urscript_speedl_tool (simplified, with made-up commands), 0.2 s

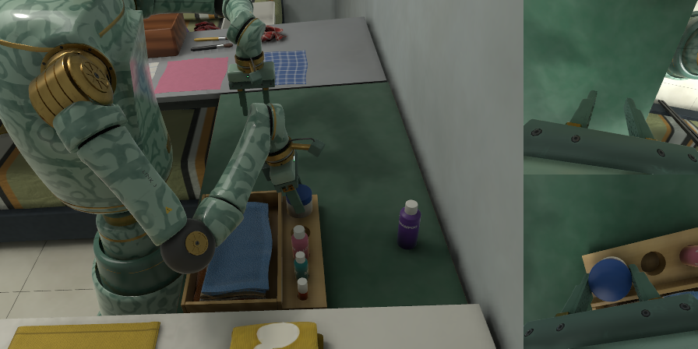R 9 707 782, 26 97 -1, -5 0 -100, 58. L -80 628 1042, 0 100 1, -100 0 6, 45. Base. Camera 1537, -7 63 78, 99 10 0

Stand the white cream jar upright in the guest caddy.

right: speedl(in_tool([-0.009, -0.005, 0.021, 0.00, 0.00, 0.00]), a=5)
right: rq_move(129)
left: speedl(in_tool([0.000, 0.000, 0.000, 0.00, 0.00, 0.00]), a=5)
left: rq_move(151)
set_base([0.000, 0.000, 0.00])
